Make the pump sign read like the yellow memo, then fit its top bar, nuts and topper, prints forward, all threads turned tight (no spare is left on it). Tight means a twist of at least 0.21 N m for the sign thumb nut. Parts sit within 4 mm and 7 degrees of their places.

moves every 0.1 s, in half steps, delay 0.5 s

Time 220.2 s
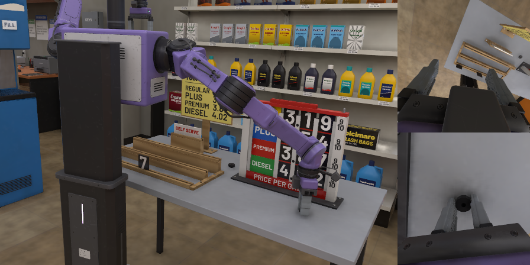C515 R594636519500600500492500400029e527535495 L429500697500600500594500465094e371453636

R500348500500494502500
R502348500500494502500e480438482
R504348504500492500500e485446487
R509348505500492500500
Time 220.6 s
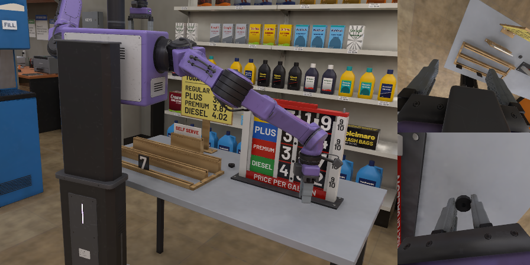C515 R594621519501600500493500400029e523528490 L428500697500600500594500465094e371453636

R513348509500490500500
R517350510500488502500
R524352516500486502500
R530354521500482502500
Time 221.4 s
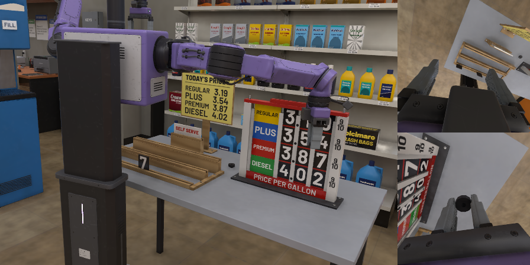C515 R596573520500600500501500400029e520509487 L428500697500600500594500465094e371453636

R571382551500460500500
R574408557500454500500
R574438559500450500500
R568468556500450500500
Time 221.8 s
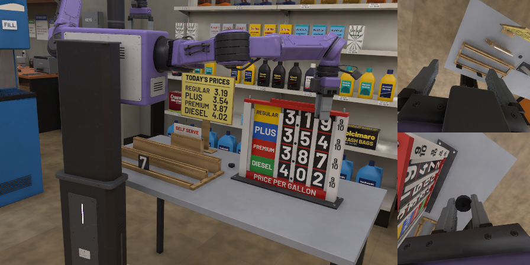C515 R602551524500600500512500401029e527502492 L428500697500600500594500465094e371453636

R561490548500450500500
R550508539500452500500
R539520530500456500500
R528528523502460500500
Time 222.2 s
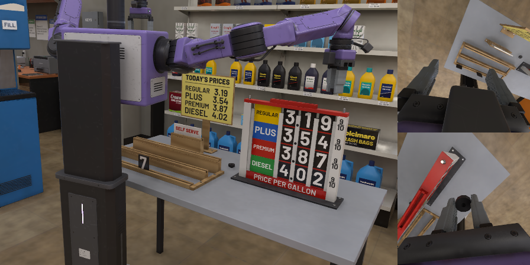C515 R613533532500600500533500406029e539499503 L428500697500600500594500465094e371453636

R520534516502466500500
R511538509500474498500
R506540503500480498500
R502530502
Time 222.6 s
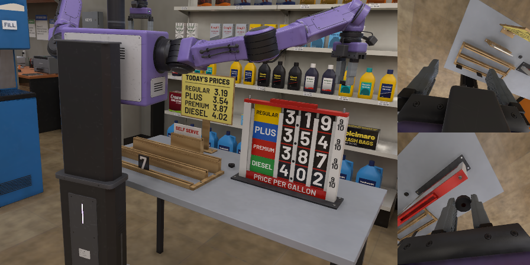C515 R622531540500600500557500418029e548502513 L429500697500600500594500465094e371453636

hold
hold
hold
hold
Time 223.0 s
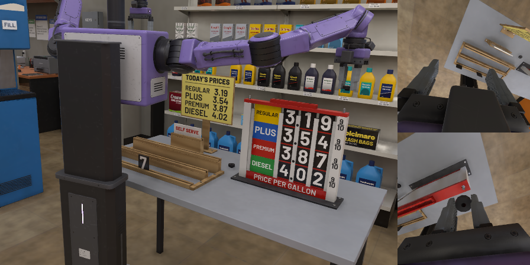C515 R626537542500600500572500430029e550505515 L429500697500600500594500465094e371453636

R498514500
R498530498
R498544498
R498546498
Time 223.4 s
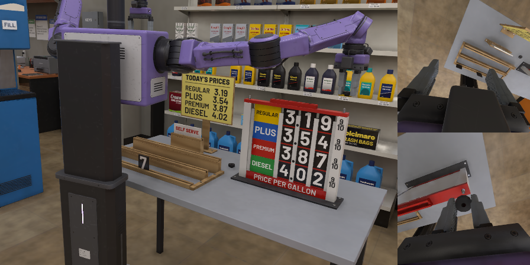C515 R626539542500600500573500432029e549506514 L428500697500600500594500465094e371453636

R498540500
R500532500
R500524500
R500520500
R498516500
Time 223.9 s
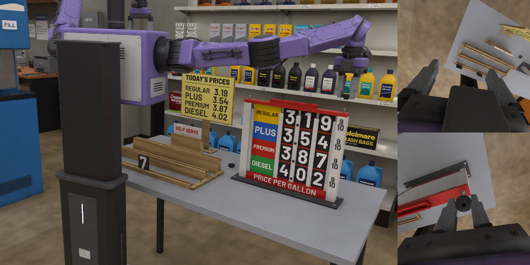C515 R626544542500600500573500432029e548506513 L428500697500600500594500465094e371453636

R498516500
R500514500
R500512500
hold
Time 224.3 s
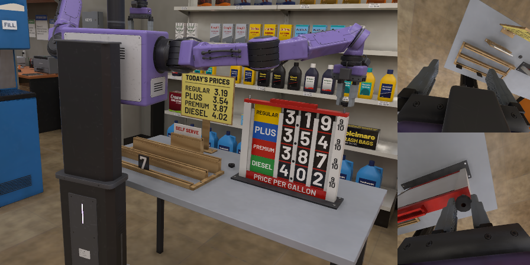C515 R626549542500600500573500432029e548507512 L428500697500600500594500465094e371453636

hold
hold
R500500500500544500500
R500500500500588500500
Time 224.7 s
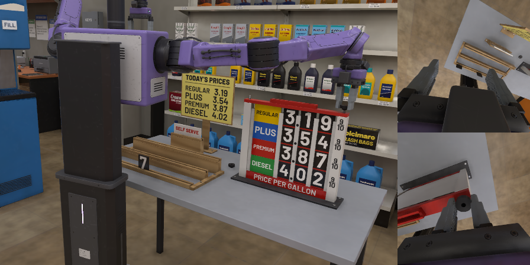C515 R625552542500600500573500432029e548507512 L428500697500600500594500465094e371453636

R500500500500624500500
R500500500500638500500
R500500500500642500500
R500500498500644500500e498474502
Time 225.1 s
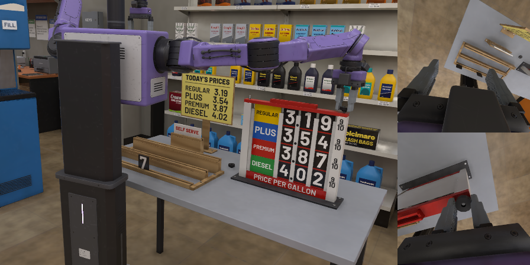C515 R625552542500600500571500430029e548507512 L428500697500600500594500465094e371453636

R500500498500644500500
R502500498500644500500
R500500498500646500500
R500500496500646500500
